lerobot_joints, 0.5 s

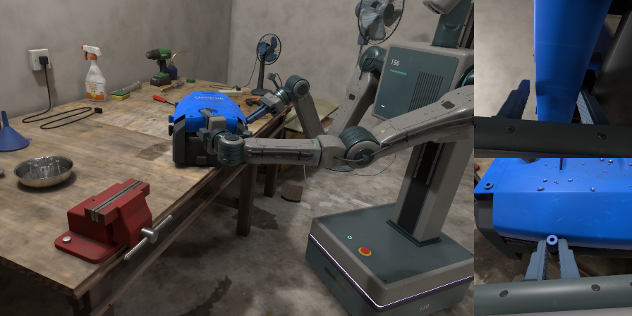R joints 17 2 132 -1 -94 6, 583 -260 715, 82 -6 -57, -9 -100 -3, 14. L joints 60 -18 29 84 -70 -2, 778 -199 733, 7 -100 4, 1 -4 -100, 59. Torso joints 425. Camera 1095 790 1087, -37 -83 -41, -92 38 8
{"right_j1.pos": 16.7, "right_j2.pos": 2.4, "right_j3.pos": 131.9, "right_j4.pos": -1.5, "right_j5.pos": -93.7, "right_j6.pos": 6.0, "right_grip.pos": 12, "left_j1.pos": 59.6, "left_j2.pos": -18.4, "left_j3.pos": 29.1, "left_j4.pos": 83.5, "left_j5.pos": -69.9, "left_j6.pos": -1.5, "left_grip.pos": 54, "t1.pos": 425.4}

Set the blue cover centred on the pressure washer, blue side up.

{"right_j1.pos": 16.6, "right_j2.pos": 1.7, "right_j3.pos": 131.8, "right_j4.pos": -2.5, "right_j5.pos": -93.5, "right_j6.pos": 4.8, "right_grip.pos": 0, "left_j1.pos": 54.3, "left_j2.pos": -15.0, "left_j3.pos": 40.5, "left_j4.pos": 82.4, "left_j5.pos": -74.2, "left_j6.pos": 4.1, "left_grip.pos": 54, "t1.pos": 425.4}
